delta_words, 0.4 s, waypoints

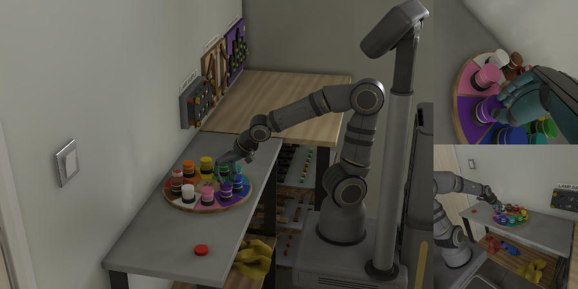R -2 879 1540, 0 100 0, -94 0 34, 15, tips 13 25 105, 18 52 105, 3 53 105. Base. Camera 952, -2 44 90, 100 4 0

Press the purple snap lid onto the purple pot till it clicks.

R right 1 down 14 close 2t500501500i500500500m500499500 B500500500
